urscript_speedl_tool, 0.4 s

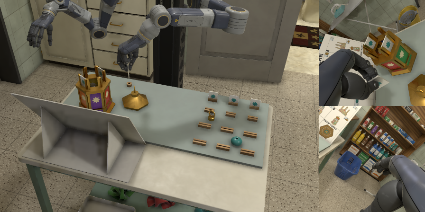R -532 809 1459, -11 90 -41, -23 -43 -87, 96, tips 15 -12 123, 21 106 124, 4 106 125, -13 107 122, -28 104 102. L -117 749 1171, -4 99 -13, 99 5 11, 0, tips 15 -43 124, 24 -54 125, 7 -54 125, -10 -43 55, -22 -42 51. Base. Camera 1813, 0 63 78, 100 -1 0

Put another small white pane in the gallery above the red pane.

speedl(in_tool([-0.001, 0.000, 0.001, 0.00, 0.00, 0.00]), a=5) # right
rq_move(0) # right
set_thumb([0.000, 0.000, 0.000]) # right
set_index([0.000, 0.000, 0.000]) # right
set_middle([0.000, 0.000, 0.000]) # right
set_ring([0.000, 0.000, 0.000]) # right
set_little([0.000, 0.000, 0.000]) # right
speedl(in_tool([0.019, -0.185, -0.048, 0.11, -0.01, 0.65]), a=5) # left
rq_move(255) # left
set_thumb([0.000, 0.000, 0.000]) # left
set_index([0.000, 0.000, 0.000]) # left
set_middle([0.000, 0.000, 0.000]) # left
set_ring([0.000, 0.000, 0.000]) # left
set_little([0.000, 0.000, 0.000]) # left
set_base([0.000, 0.000, 0.000])
